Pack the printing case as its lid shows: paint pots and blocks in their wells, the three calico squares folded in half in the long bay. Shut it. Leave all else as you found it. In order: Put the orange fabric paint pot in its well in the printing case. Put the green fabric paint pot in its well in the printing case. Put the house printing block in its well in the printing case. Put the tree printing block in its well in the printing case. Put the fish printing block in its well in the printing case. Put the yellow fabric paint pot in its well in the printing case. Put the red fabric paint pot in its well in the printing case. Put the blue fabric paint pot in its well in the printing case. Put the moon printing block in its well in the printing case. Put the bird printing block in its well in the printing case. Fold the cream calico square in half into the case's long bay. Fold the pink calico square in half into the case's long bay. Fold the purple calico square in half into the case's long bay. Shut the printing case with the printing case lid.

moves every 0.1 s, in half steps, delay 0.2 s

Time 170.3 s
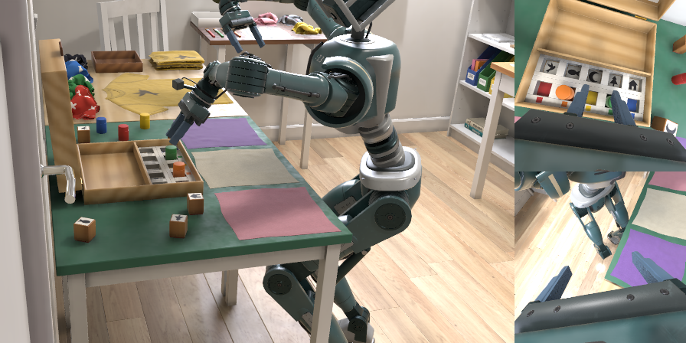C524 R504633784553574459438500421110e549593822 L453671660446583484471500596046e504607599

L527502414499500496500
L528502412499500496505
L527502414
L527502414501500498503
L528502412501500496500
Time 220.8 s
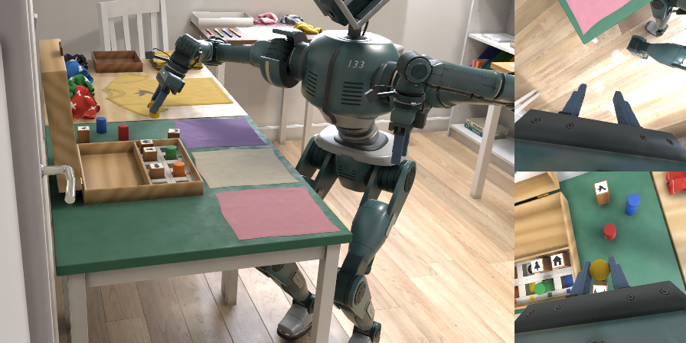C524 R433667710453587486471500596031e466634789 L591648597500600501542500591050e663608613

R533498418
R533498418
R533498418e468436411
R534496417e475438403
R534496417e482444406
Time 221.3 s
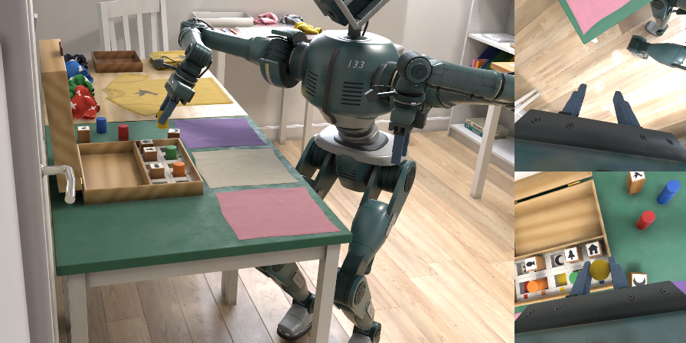C524 R442667688453587486471500596031e453616767 L591648597500600500542500591050e663608613

R532500420
R530506426
R527514433
R516540457
R508562479
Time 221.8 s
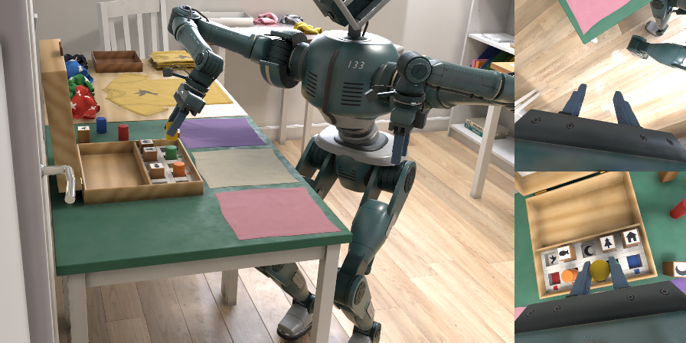C524 R451668666453587486471500596031e451606741 L591648597500600501542500591050e663608613

R501558496
R500538500e497512492
R499518502e499502497
R500506500e500498500
hold
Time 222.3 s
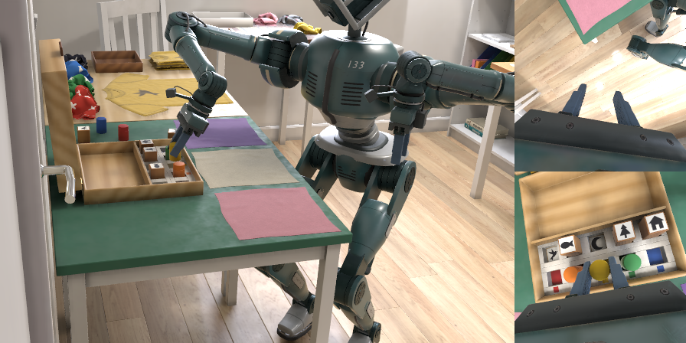C524 R452680662453587486471500596031e450609736 L591648597500600501542500591050e663608613

hold
R498502499499500502500
R499508497
R501512498
R500514500
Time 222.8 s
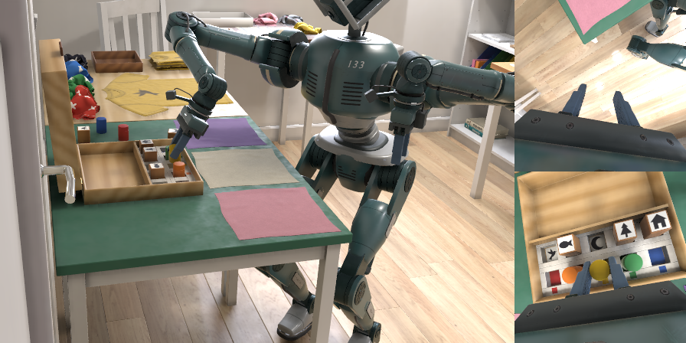C524 R452681662452587485471500596031e450609735 L591648597500600501542500591050e663608613

R500516500
R500516500
R500514500
R500512500
hold
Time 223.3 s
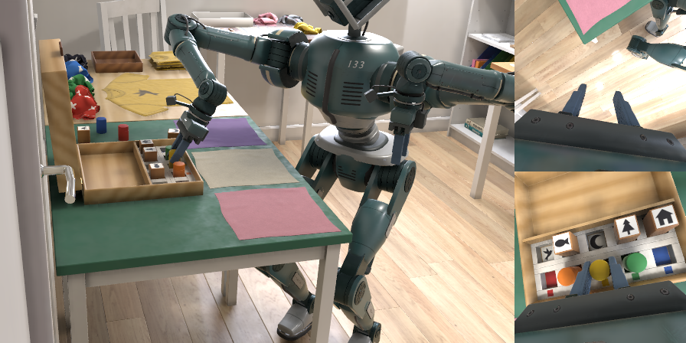C524 R452685662452587485471500596031e450611734 L591648597500600501542500591050e663608613

R500502500500500500506
hold
hold
hold
hold
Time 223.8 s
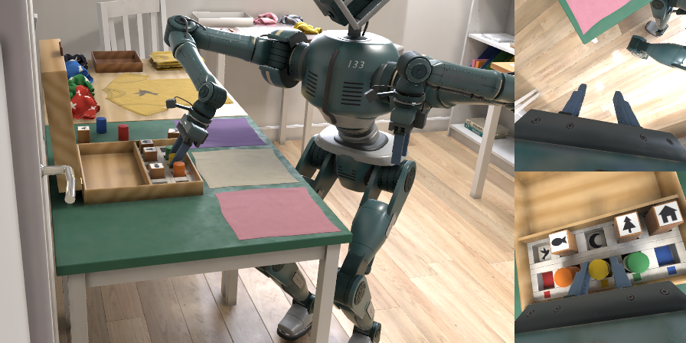C524 R452686662452587485471500596037e450611734 L591648597500600501542500591050e663608613

hold
R500488500
R501474498
R500452500
R496436505e506474519
R484442520502500501500e503480537
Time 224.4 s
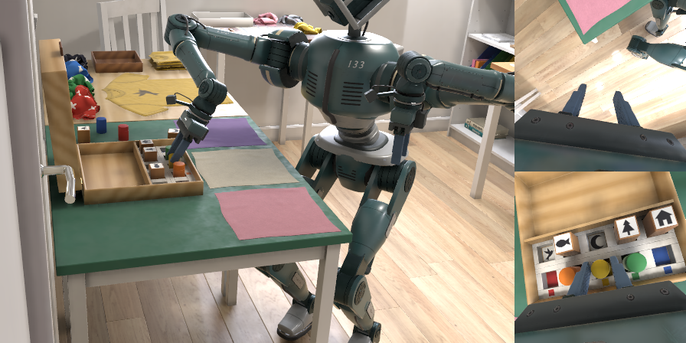C524 R452680662452587485471500596037e450610736 L591648597500600501542499591050e663608613

R469462537502500501504e501494558
R456482554
R448494564500500500503
R445500567
R445502567500500500503
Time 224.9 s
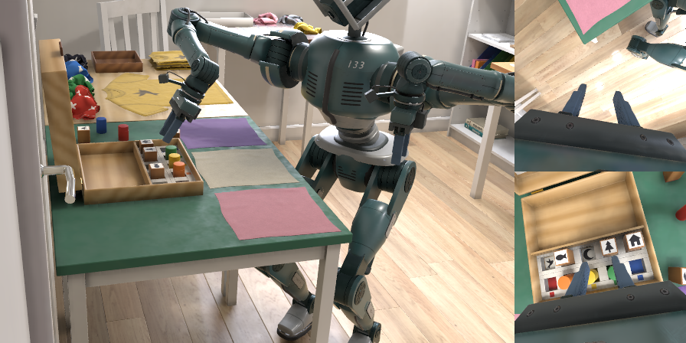C524 R443671673452587485471500596043e451610752 L591648597500600501542499591050e663608613

R442500568
R444500569
R444500569
R445500567500500500505
R443500566
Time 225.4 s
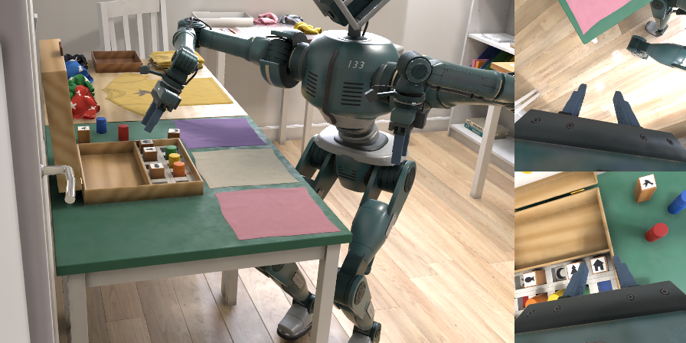C524 R428671691452587485470500595046e456622775 L591648597500600501542500591050e663608613

R442500568
R444502569502502501500
R447504566502502501504
R453512557
R461518545e520528520
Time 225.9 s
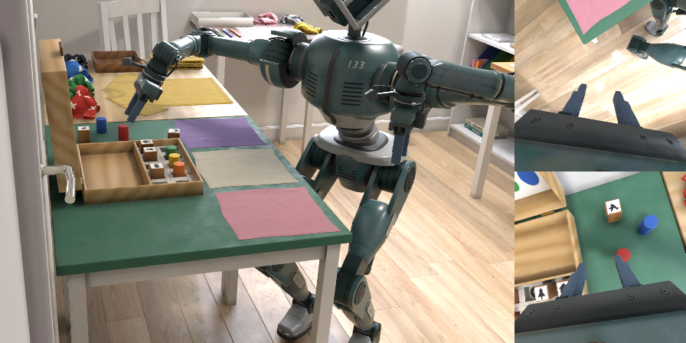C524 R413672710452587486471500596055e464632788 L591648597500600501542499591050e663608613

R476522529e514520514
R492520510
R499512502
R500504500
hold
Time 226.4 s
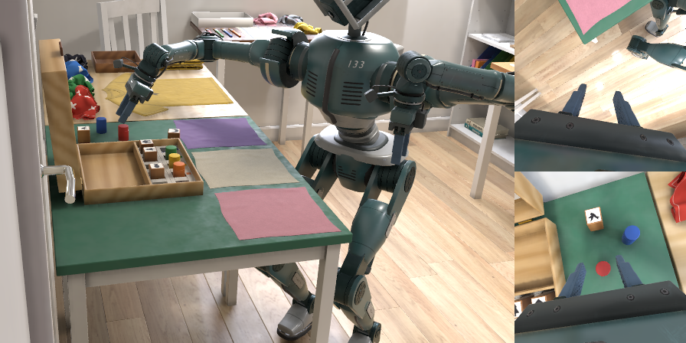C524 R407676716452587486471499596055e467636791 L591648597500600501542500591050e663608613

hold
R502512501498500499500
R502524501498500499497
R499540502
R497548501
R499542502
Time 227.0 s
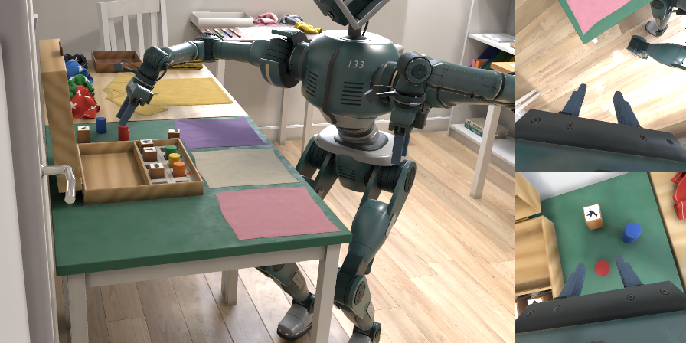C524 R407680716452587485471500596052e468636791 L591648597500600501542500591050e663608613

R500526500
R500512500
R500504500
hold
R500500500500500500497
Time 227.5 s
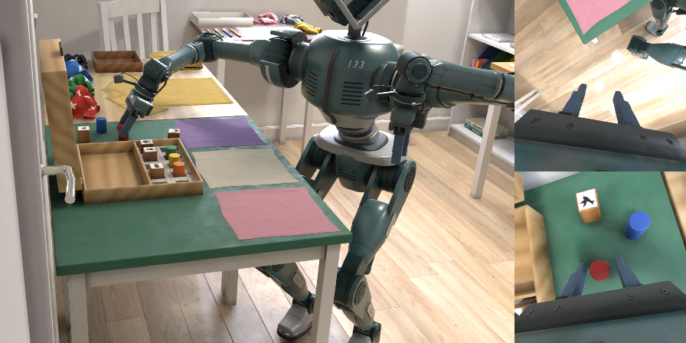C524 R407688717452587485471500596052e468635791 L591648597500600501542500591050e663608613

hold
R500500500500500500497
hold
R500500500500500500497
hold
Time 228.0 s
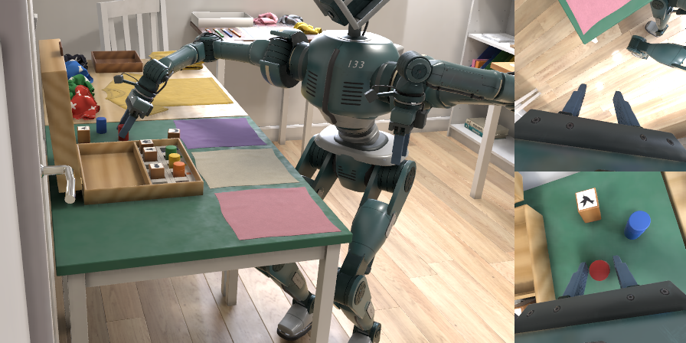C524 R407688717452587485471500596046e468635791 L591648597500600501542500591050e663608613

R500500500500500500497
hold
R500500500500500500497
hold
R500500500500500500497
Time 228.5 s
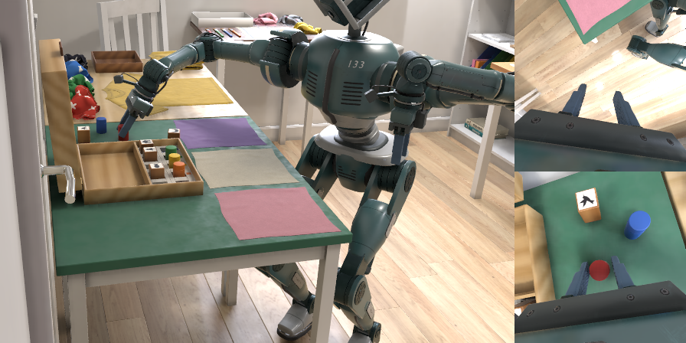C524 R407688717452587485471500596037e468635791 L591648597500600501542500591050e663608613

hold
R500500500500500500497
hold
R500500500500500500497
hold
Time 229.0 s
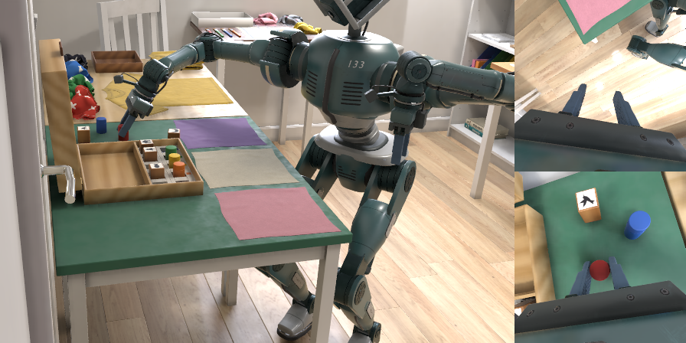C524 R407688717452587485471500596031e468635791 L591648597500600501542500591050e663608613

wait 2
R499486502
R499468502500502500500
R500444500
R503426499
R508426490
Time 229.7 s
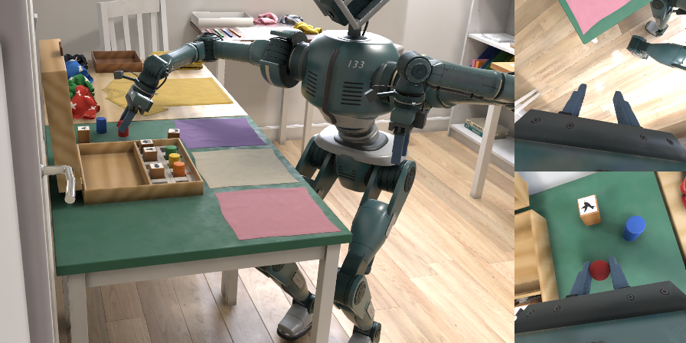C524 R407681717452587486472500596031e468635792 L591648597500600501542500591050e663608613

R515436478
R527462457
R539484436
R545496425
R548500424
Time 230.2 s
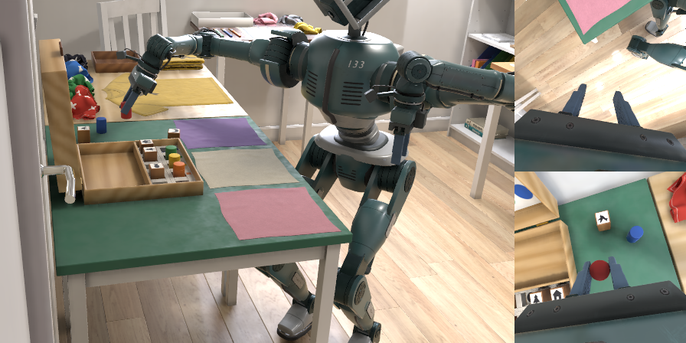C524 R413668708452587486472500596031e463630786 L591648597500600501542500591050e663608613

R549500427500498500500
R549500427
R547498426
R548498424
R547498426e479458421
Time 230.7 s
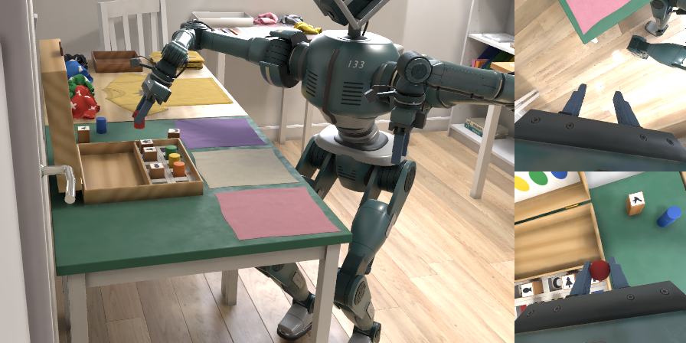C524 R426668688452587486471500596031e454621771 L591648597500600500542500591050e663608613

R548500424
R547498426
R547500426
R547498426
R547498426e503474413
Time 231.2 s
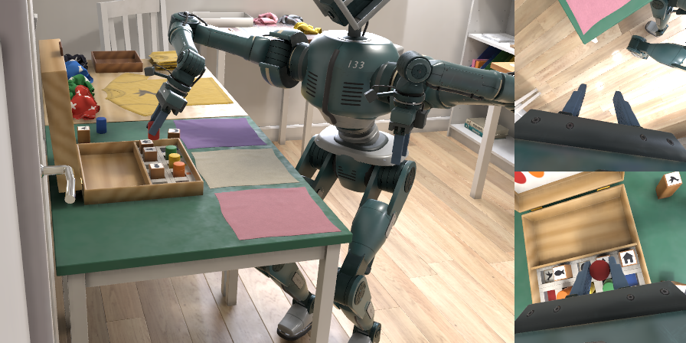C524 R439668667452587486471500596031e450611748 L591648597500600500542500591050e663608613

R550498425500498500500e508476411
R547498426e513482415
R549498427e517486415
R547500426e520492418
R545506432e523496423
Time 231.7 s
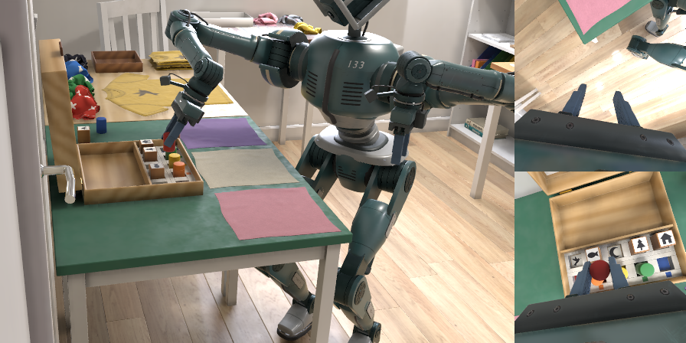C524 R452667647452586485470500596031e453606724 L591648597500600501542499591050e663608613

R539516442
R522540464
R509562482
R502560494
R500538500
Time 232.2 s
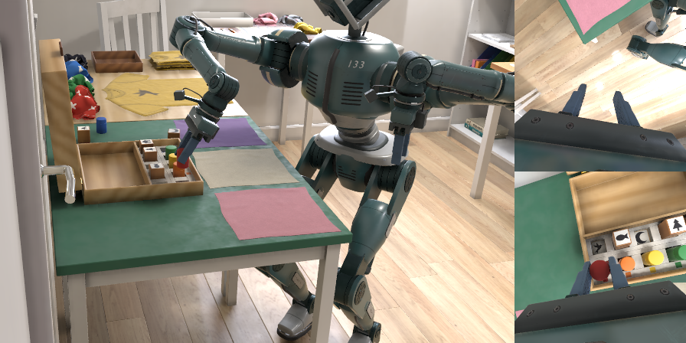C524 R461676634452587486470500596031e457609709 L591648597500600501542500591050e663608613

R500518500
hold
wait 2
R502502501
R502504501500498500500
R502510501
